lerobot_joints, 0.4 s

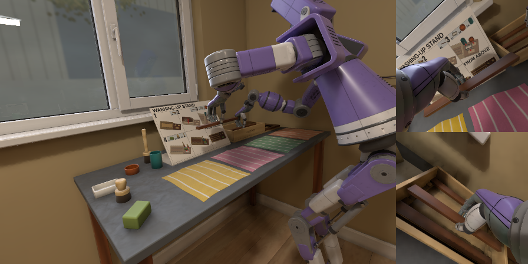R joints 58 19 -30 97 16 -85 32, 569 -126 69, -7 2 -100, 100 -1 -7, 19, tips 15 28 124, 21 63 125, 4 62 125, -13 61 121. L joints 95 73 -78 135 45 -71 67, 446 229 172, 0 0 -100, -100 0 0, 19, tips 15 -28 124, 21 -63 125, 4 -63 125, -12 -62 122. Torso joints 420. Base. Camera -208 930 329, 74 -64 -21, -66 -74 -8
{"right_j1.pos": 57.7, "right_j2.pos": 19.4, "right_j3.pos": -30.0, "right_j4.pos": 97.1, "right_j5.pos": 16.3, "right_j6.pos": -85.1, "right_j7.pos": 31.7, "right_grip.pos": 20, "right_thumb_x.pos": 15.0, "right_thumb_y.pos": 28.4, "right_thumb_z.pos": 124.3, "right_index_x.pos": 20.9, "right_index_y.pos": 62.7, "right_index_z.pos": 125.1, "right_middle_x.pos": 4.2, "right_middle_y.pos": 62.0, "right_middle_z.pos": 125.2, "right_ring_x.pos": -13.2, "right_ring_y.pos": 61.1, "right_ring_z.pos": 121.3, "left_j1.pos": 94.5, "left_j2.pos": 73.0, "left_j3.pos": -77.8, "left_j4.pos": 134.8, "left_j5.pos": 45.3, "left_j6.pos": -71.4, "left_j7.pos": 67.5, "left_grip.pos": 20, "left_thumb_x.pos": 15.2, "left_thumb_y.pos": -28.5, "left_thumb_z.pos": 124.3, "left_index_x.pos": 21.5, "left_index_y.pos": -62.5, "left_index_z.pos": 125.3, "left_middle_x.pos": 4.1, "left_middle_y.pos": -62.8, "left_middle_z.pos": 125.4, "left_ring_x.pos": -12.2, "left_ring_y.pos": -62.4, "left_ring_z.pos": 121.6, "t1.pos": 420.4, "forward.pos": 0.0, "left.pos": 0.0, "turn_left.pos": 0.0}

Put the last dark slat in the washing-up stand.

{"right_j1.pos": 56.5, "right_j2.pos": 19.3, "right_j3.pos": -30.3, "right_j4.pos": 95.7, "right_j5.pos": 15.6, "right_j6.pos": -82.8, "right_j7.pos": 31.7, "right_grip.pos": 4, "right_thumb_x.pos": 12.9, "right_thumb_y.pos": 45.4, "right_thumb_z.pos": 119.3, "right_index_x.pos": 20.7, "right_index_y.pos": 55.7, "right_index_z.pos": 123.0, "right_middle_x.pos": 4.5, "right_middle_y.pos": 56.0, "right_middle_z.pos": 123.1, "right_ring_x.pos": -12.4, "right_ring_y.pos": 57.1, "right_ring_z.pos": 119.8, "left_j1.pos": 94.5, "left_j2.pos": 73.1, "left_j3.pos": -77.8, "left_j4.pos": 134.8, "left_j5.pos": 45.4, "left_j6.pos": -71.4, "left_j7.pos": 67.5, "left_grip.pos": 4, "left_thumb_x.pos": 15.8, "left_thumb_y.pos": -45.4, "left_thumb_z.pos": 119.3, "left_index_x.pos": 20.5, "left_index_y.pos": -52.7, "left_index_z.pos": 122.3, "left_middle_x.pos": 4.7, "left_middle_y.pos": -58.1, "left_middle_z.pos": 123.7, "left_ring_x.pos": -12.5, "left_ring_y.pos": -60.0, "left_ring_z.pos": 121.2, "t1.pos": 420.4, "forward.pos": 0.0, "left.pos": 0.2, "turn_left.pos": 0.0}
